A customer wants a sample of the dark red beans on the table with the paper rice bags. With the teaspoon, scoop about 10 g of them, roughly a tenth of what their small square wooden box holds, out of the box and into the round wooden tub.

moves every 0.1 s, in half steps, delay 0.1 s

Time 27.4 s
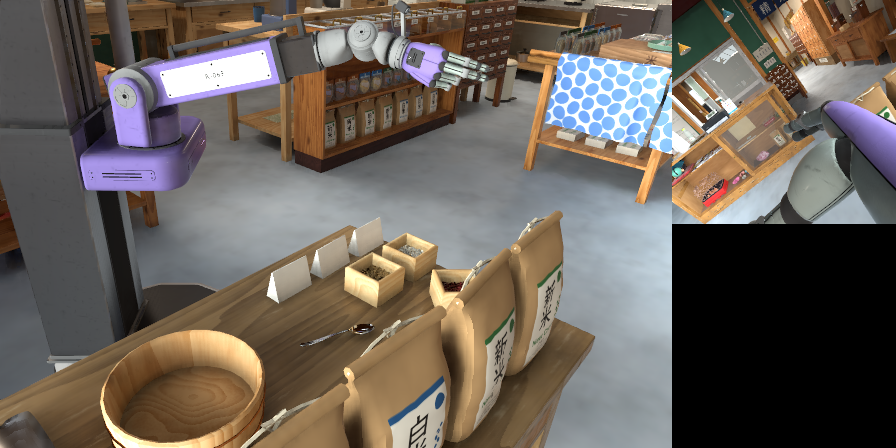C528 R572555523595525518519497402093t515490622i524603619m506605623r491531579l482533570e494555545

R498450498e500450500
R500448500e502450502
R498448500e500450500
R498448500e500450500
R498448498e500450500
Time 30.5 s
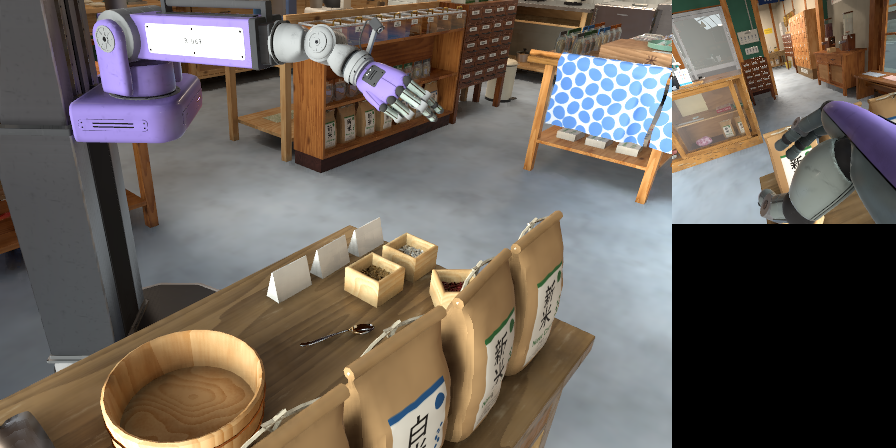C528 R545571484579561507521484403039t516519622i523574623m506573622r491531577l482532569e476547519

R450572427487502521500
R448572427487502523500
R450572427489502523500
R450572427489502523500
R450570429489502521500
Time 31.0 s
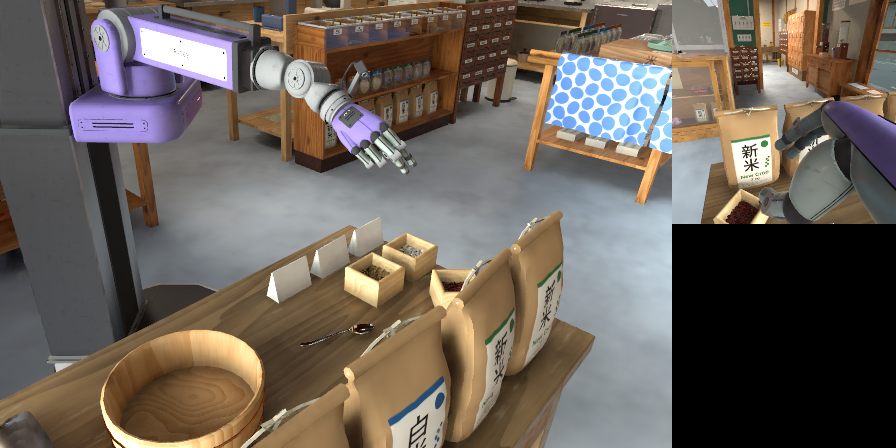C528 R532589465567574499523478405043t515519622i524576623m506576623r491531578l482532570e470558507

R450572429487502523500
R450572429487502523500
R452576429487502523500
R452578431489502521500
R454580434489502519500
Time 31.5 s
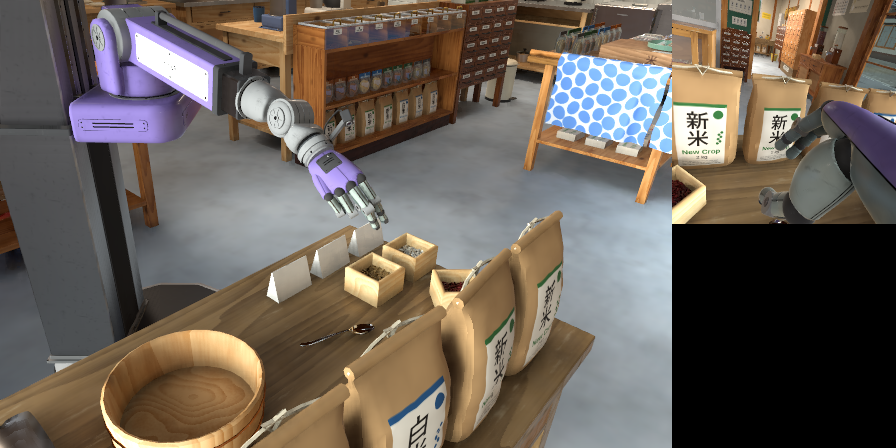C528 R521606449554584491526474407043t515519622i524576623m506576623r491531578l482532570e466569495

R454580436489502519500
R456582436489502521500
R456584436489502521500
R459578440491502519500
R461570446491502517500
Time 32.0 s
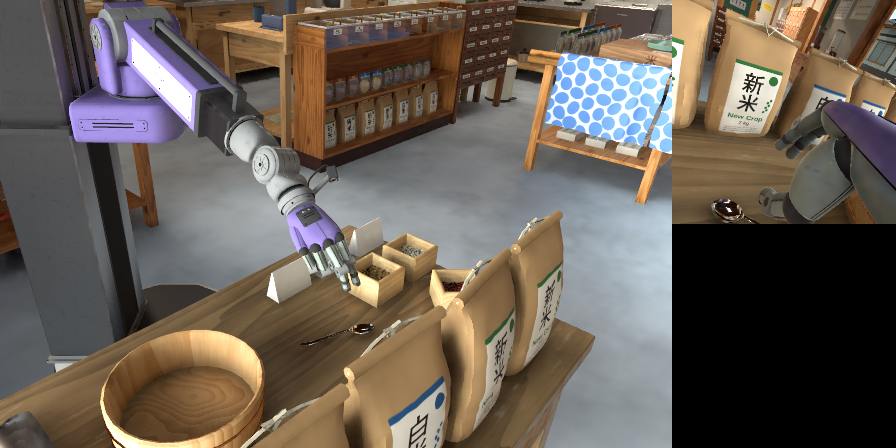C528 R509628432539591482530470410043t515519622i524576623m506576623r491531578l482532570e462584483

R472550459493502512500
R483534475494500508500
R491514488498500504500
hold
hold
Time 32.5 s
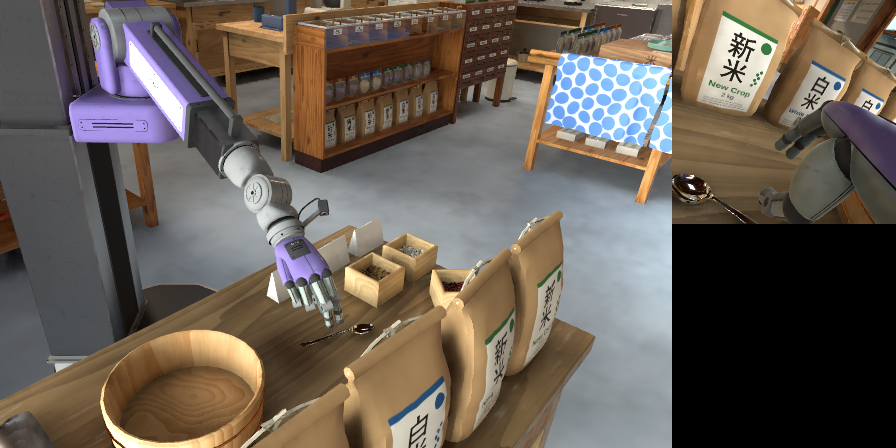C528 R504638424532592478532468411043t515519622i524576623m506576623r491531578l482532570e461593476

hold
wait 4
R508500506502500504500
R519502513504502508500
R535508524509502516500
R548510531511504521500
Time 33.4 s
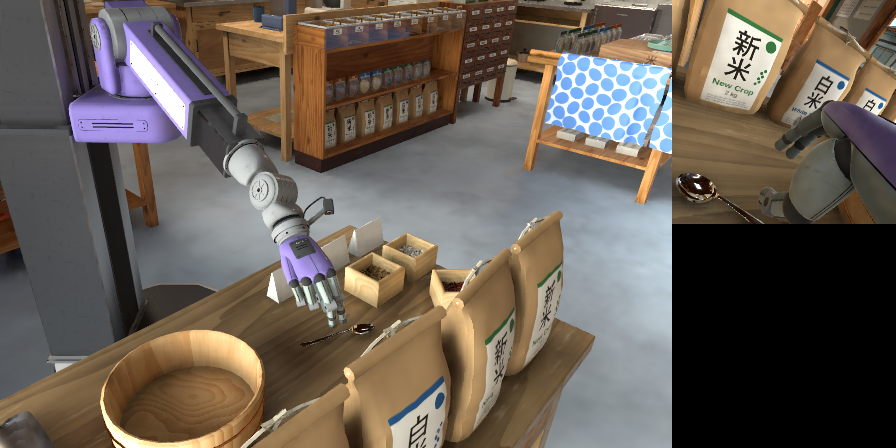C528 R506639425528594480532471410043t515519622i524576623m506576623r491531578l482532570e463592477

R556512533513504523500
R556512533513504523500
R550520531511502521500
R539526526509502518500
R521534515
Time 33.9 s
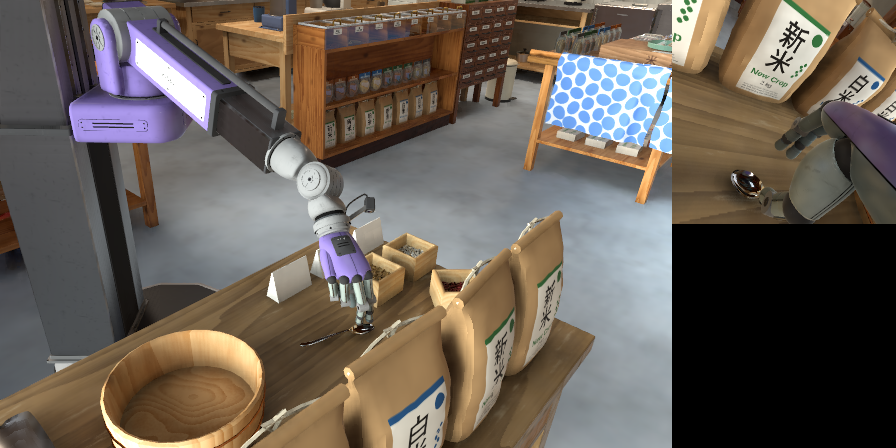C528 R517642433511599489534485407043t515519622i524576623m506576623r491531578l482532570e481590479

R508538506
R500532500
R500520500
R498508500
hold
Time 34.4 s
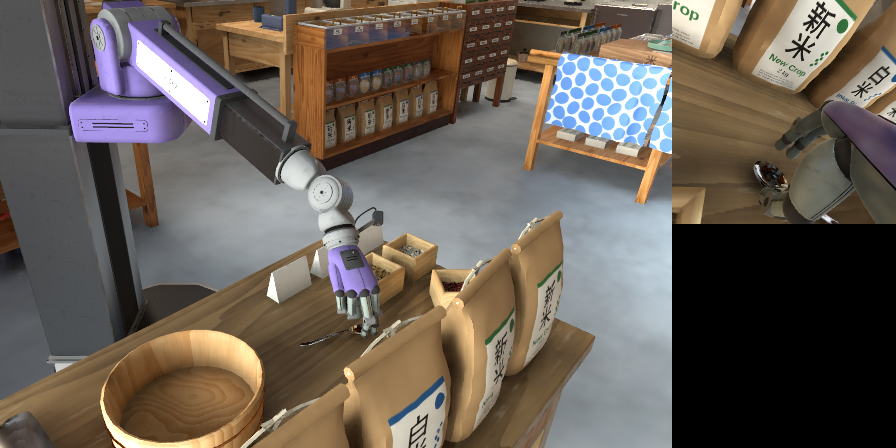C528 R520650435507599491534489407043t515519622i524576623m506576623r491531578l482532570e485596479

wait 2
R500500500
R500504500
R500508502
R498510502502500502500
R498510500
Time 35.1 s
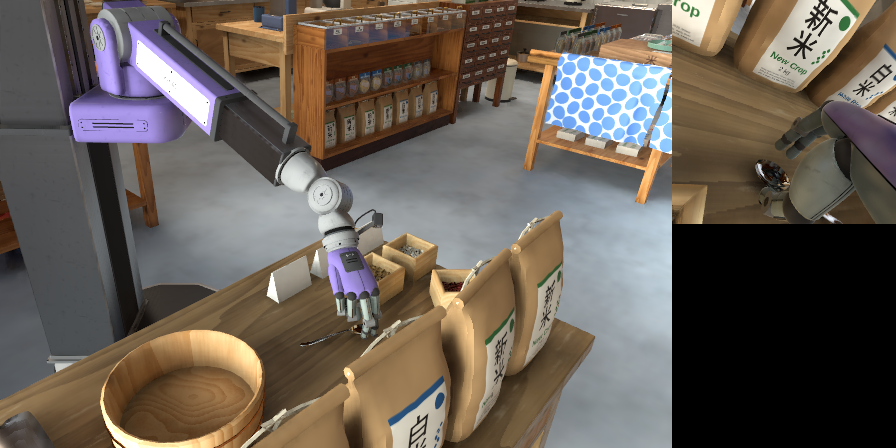C528 R520652435507599491534489407043t515519622i524576623m506576623r491531578l482532570e485597479

R500510500
R500510500
R500510502
R498498500
hold
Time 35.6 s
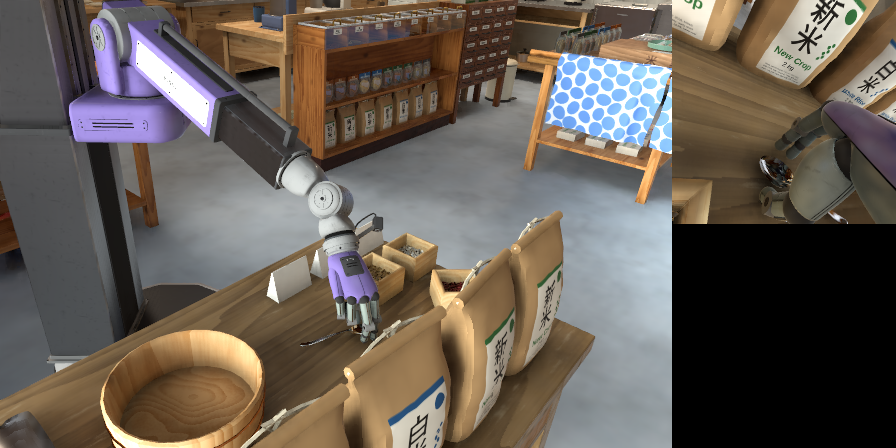C528 R519653435506599492534490406042t515519622i524576623m506576623r491531578l482532570e486598479

Rt499498501
Rt500499500
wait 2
Rt500503500i500497500m500497500
Rt500505500i500495500m500495500
Ri500495500m500495500
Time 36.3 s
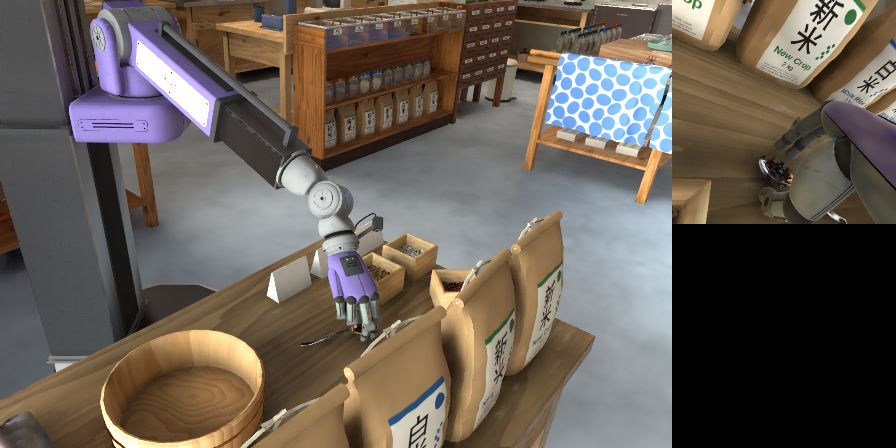C528 R519653435506599492534490406040t515520622i524575623m506575623r491531578l482532570e485598479

Rt500504500i500494500m500495500
Rt500504500i500494500m500495500
Rt500504500i500494500m500495500
Rt500504500i500494500m500495500
Rt500504500i500494499m500495500
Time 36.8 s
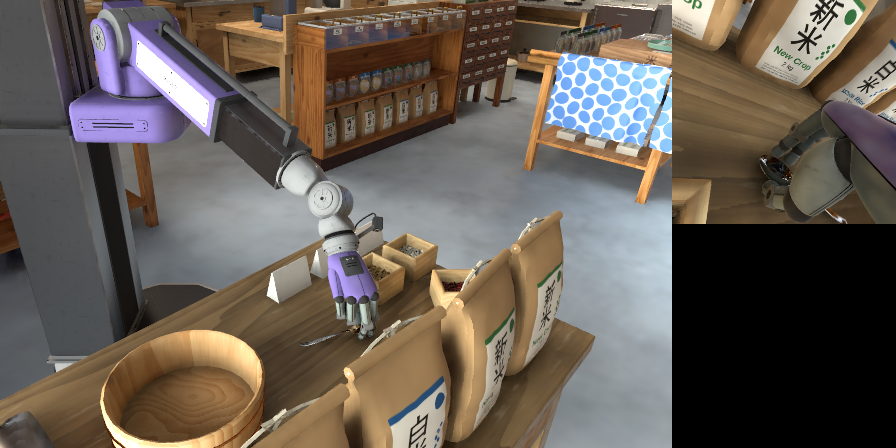C528 R519653435506599492534490406026t515526622i524567623m506567623r491531578l482532570e485598479

Rt499500500i500498500m500499500
Rt500505499i499497500m500498499r500500499l501500500
Rt501511497i499496499m500495498r500499496l501500497
Rt501514495i499493498m500493497l502499496
Rt501512496i499493498m500493497r500499496
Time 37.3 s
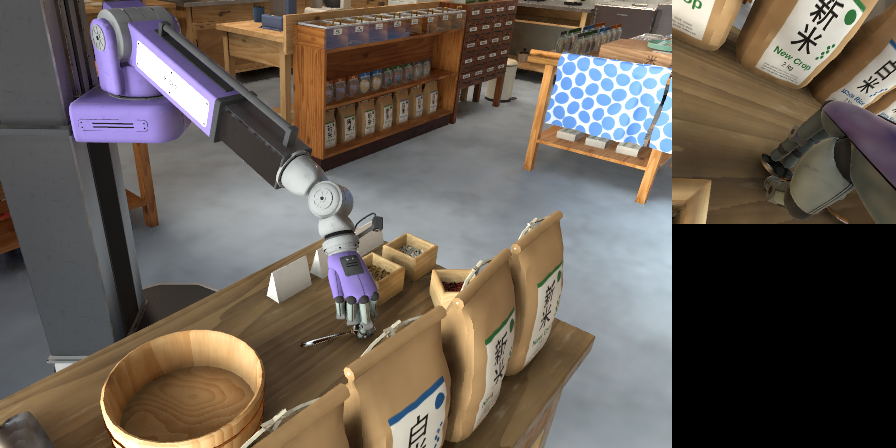C528 R519653435506599492534490406013t516533621i523561622m506562622r491531576l482532568e485598479

Rt500506498m500496499r500499496l502500496
Rr500499496l501499496
Rm500499500r500499496l501499496
Rt500503500i500498500m500498500r500499496l501499496
Rt501504499m500497499r500499496
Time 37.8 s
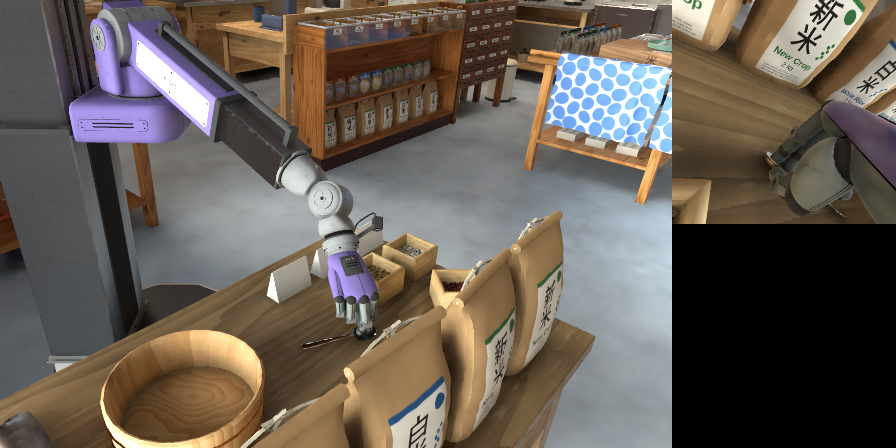C528 R519653435506599492534490406002t516539619i523556621m506558621r492529571l483530562e485598479

Rt501505499i500497500r500499496l501500497
Rt501507498i500495499m500495499r500499496
Rr500500496
Rt500507498l500501499
Rt500508498m499495499r500500497
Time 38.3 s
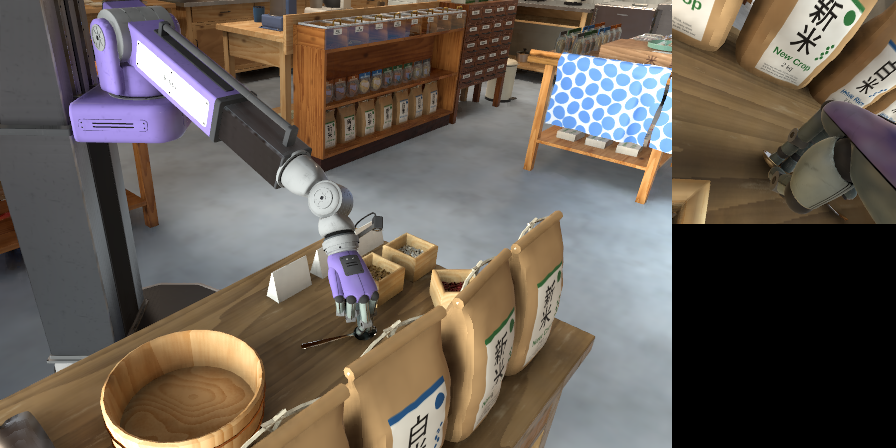C528 R519653435506599491534490406001t516540619i523555621m506556621r492528567l484530558e485598479

R500498502t500508497r500500497
R500492502
R500478502
R498460500500500498500t501509497i499495499m500494498r500501498
R486450501500508498500
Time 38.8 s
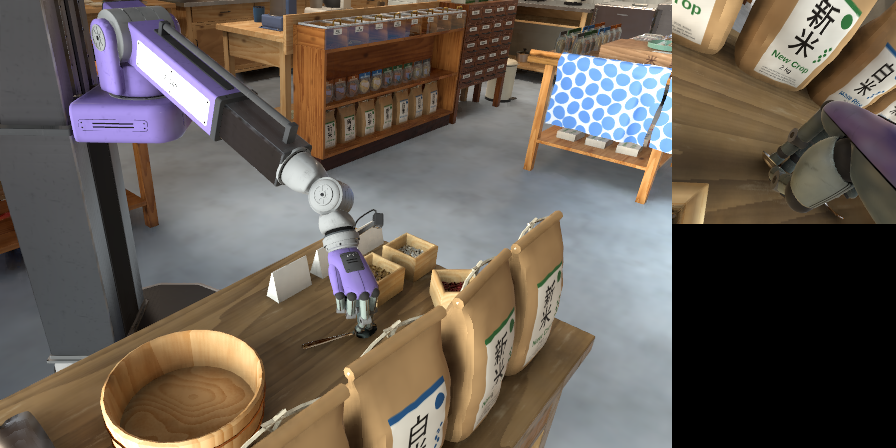C528 R519651435506599492534490406000t516540620i523555621m506556622r492528565l483531557e485596479

R468450502500516498500
R448464503500528500500
R432482504500536500500
R424496504500540500500
R420500504500542500500t501510496m500494497
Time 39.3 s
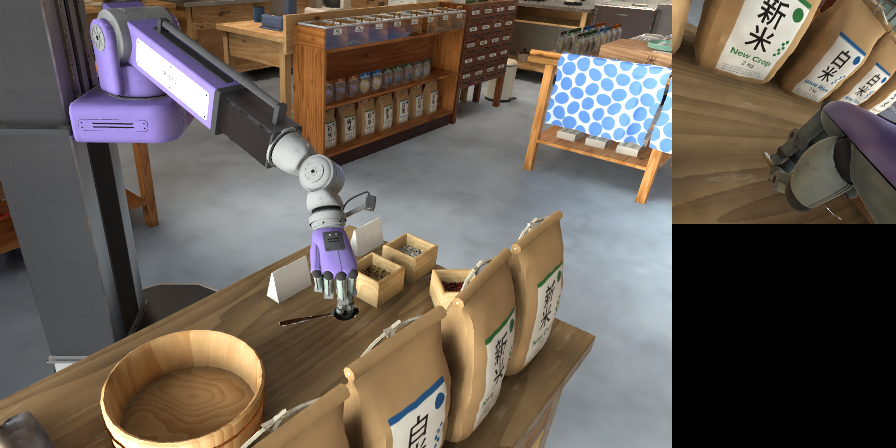C528 R509642435506599491515490402000t516540620i523554621m506555622r492529564l483531557e481588482

R422500502500540502500
R420500502498542502500
R420502502498542502500
R422502504500542502500
R422502504500540502500
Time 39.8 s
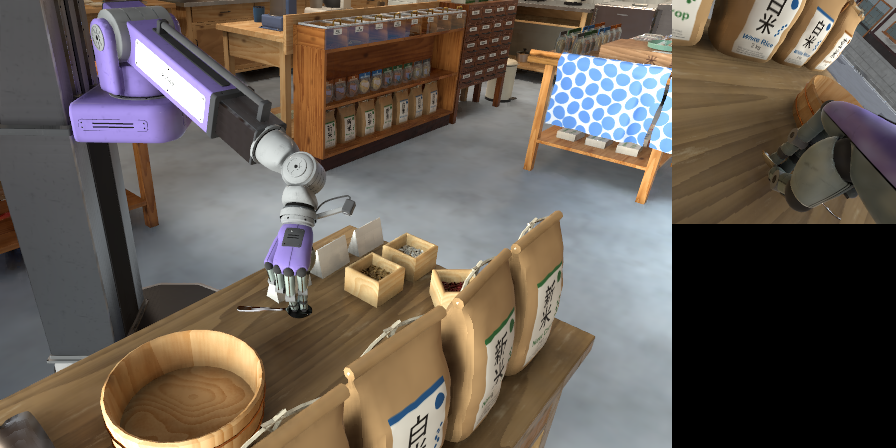C528 R490643436502599489481489402000t516540620i523554621m507555622r492529564l483531557e473588485

R420500504500542502500
R420500502500542502500t502510496m499493497
R422502502500542502500
R424502504500540502500
R424502504500542500500
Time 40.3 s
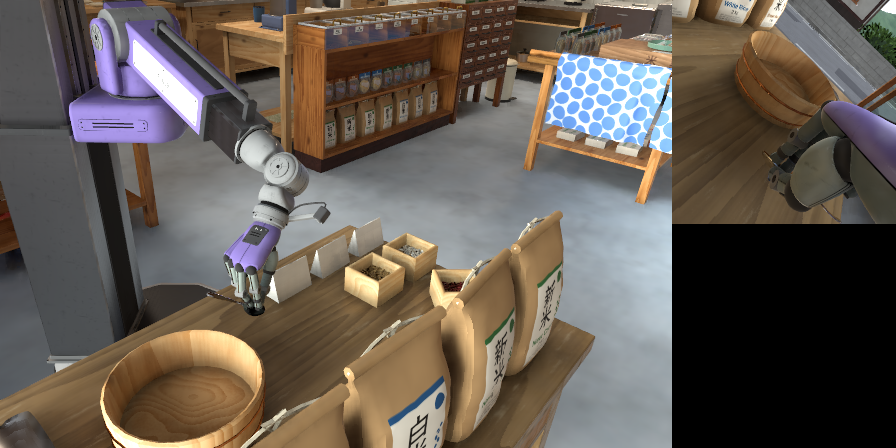C528 R470643437498599489449490415000t517540620i523554621m506554622r492529564l483531557e466588485

R428502506500542500500
R428502508500542502500
R434502510500540502500
R440502509500536502500
R452504507502530502500
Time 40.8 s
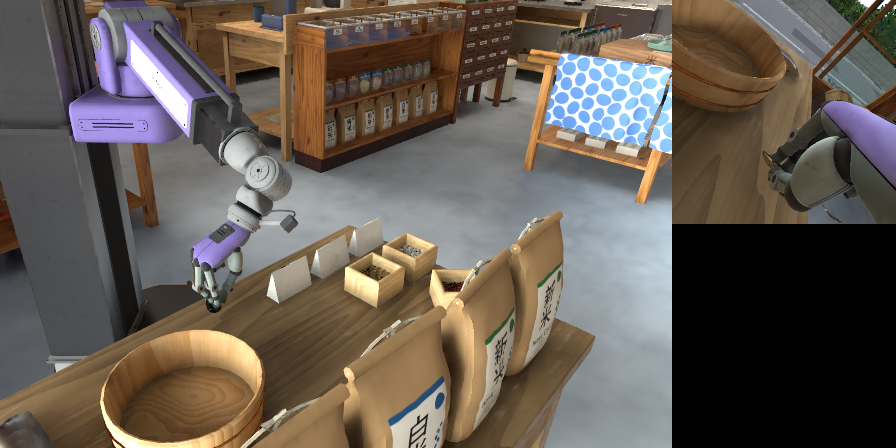C528 R453644438495599490424490436000t517540620i523554621m506554622r492529564l483531557e460589482

R468502506502520502500
R484500503500512502500
R494500502500504500500
R498500500t501511495i499496499m499493496
hold
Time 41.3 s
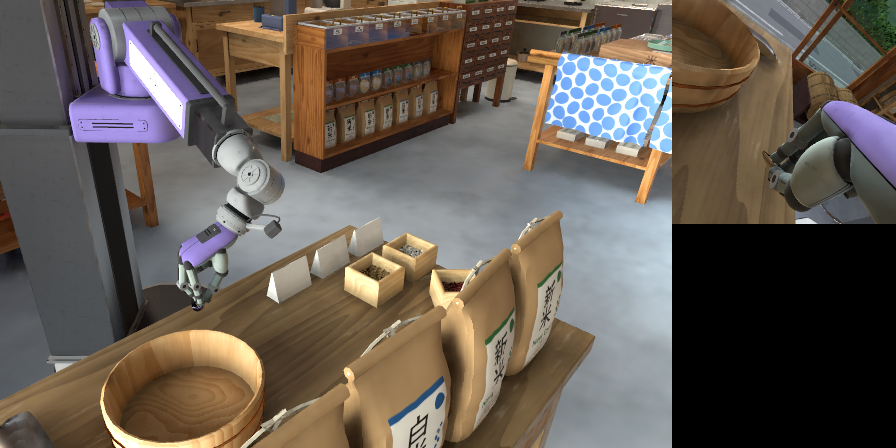C528 R448644439494599491416490446000t517540620i523555621m506554622r492529564l483531557e457589480

hold
R502506500
R502516498
R504526498
R504530498
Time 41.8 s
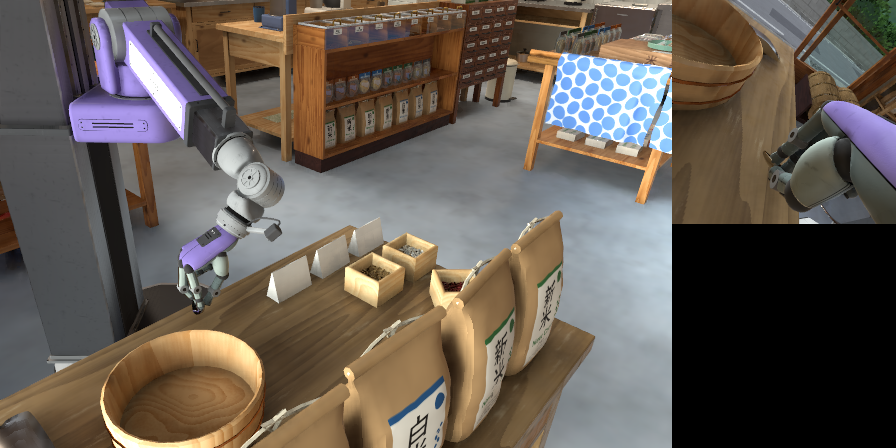C528 R448646439494599491416490446000t517541620i523555621m506554622r492529564l483531557e457590480

R504530498
R502526498
R500518500
R500512500
hold
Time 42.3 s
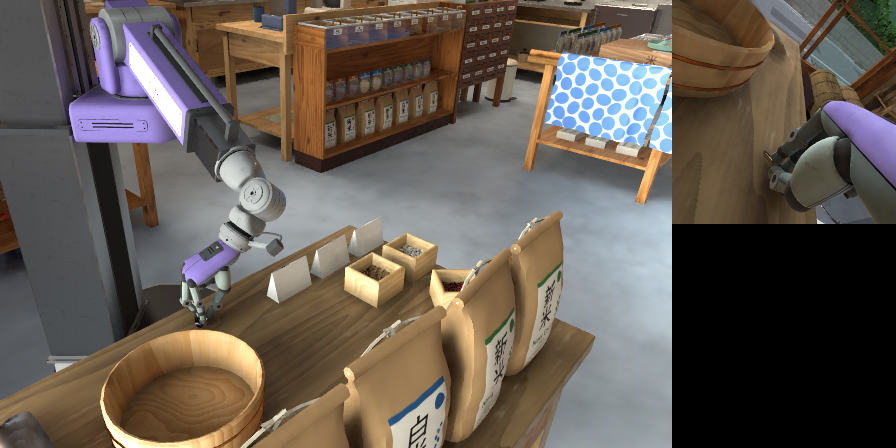C528 R448653439493599491416490446000t517541620i523555621m506554622r492529564l483531557e458596479

hold
hold
Rt500506498i500498499m500497498r500500499
Rt499500500i500499500m500501500r500500499l500500499
Rt500499500i500501500r499500500l499500500
Rr499500500l500500501
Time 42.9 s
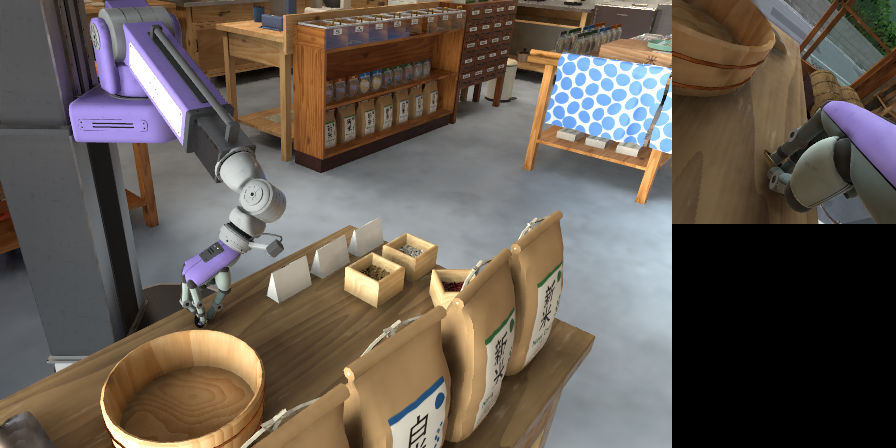C528 R448653438493599491416490446000t516539620i523555621m506554622r493529564l483531556e458597479

Rt500500499i500502500m500501500r500500501l501500501
Rt500499499m500502500r501500500l501500500
Rt500495500i500506501m500506500l501500501
Rt499490501i500511501m500511501r500500504l500500502
Rt499487502i500511501m500513501r499502509l499500509
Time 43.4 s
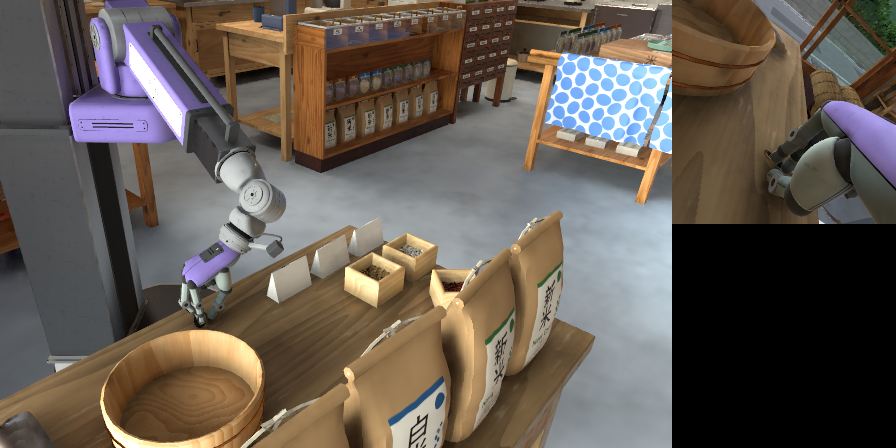C528 R448653438494599491416490446006t516536620i523558622m506557622r493529565l483531557e458597479

Rt499486502i500513501m500513501l499500506
Rt500489501i500510500m500511501r499502508l500501509
Rt500494500r499501505l500502507
Rt500498500
hold
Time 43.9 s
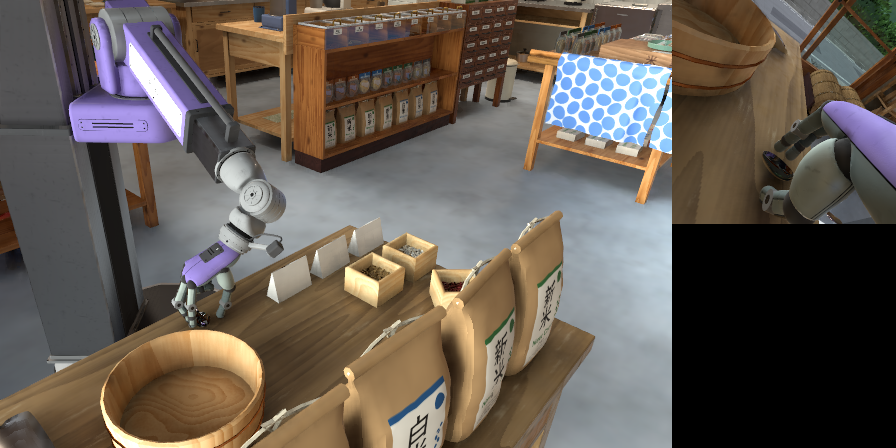C528 R448653438494599491416490446039t515520622i523574624m506574623r492531575l482531566e458597479

Rl500500502
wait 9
R498496502
R498490504
R498482504
R496476506
R496474506
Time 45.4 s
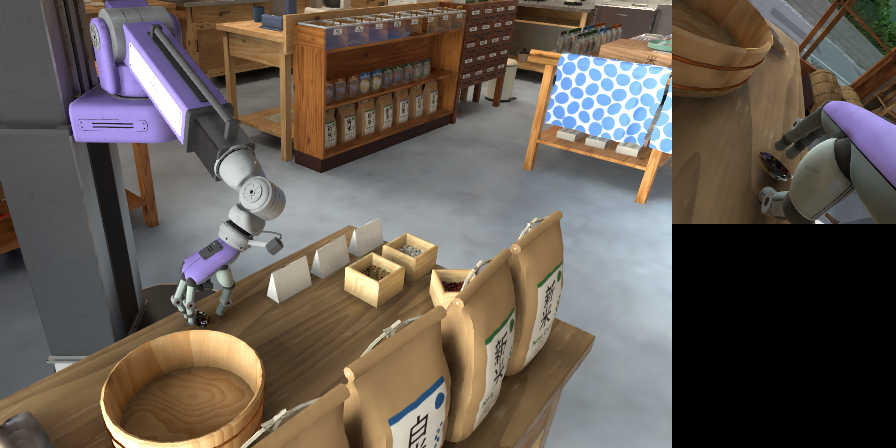C528 R448652439494599491416490446042t515519622i523576623m506576623r491531578l482532570e458595479

R496478506
R498484502
hold
hold
hold
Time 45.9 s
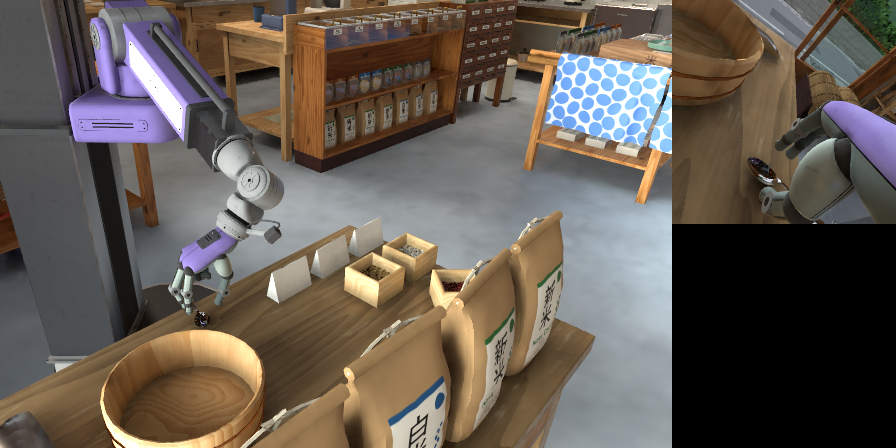C528 R447647440494599491416490446042t515519622i523576623m506576623r491531578l482532570e457591480

R498500500502500496500t500502500i500494500m501497500
R496500500504500492500t500505500i500491500m501494500
R490502499509500483500t500505500i500491500m500494500
R486502497513498475500t500505500m500494500
R480504495514498467500t500504500m500495500
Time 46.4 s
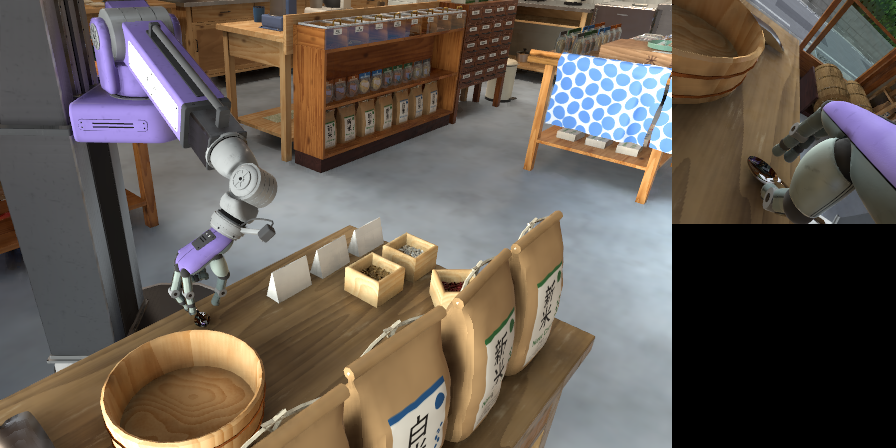C528 R447648440501600495416498446030t515523622i523567623m506570623r491531578l482532570e454590479

R478502497516498463500t500504500
R478502499518496463500t500501499i500499499m500498499
R476502503518496463500t500503500i501500500
R472504508518496465500i500501500
R471504512520496465500i500501500
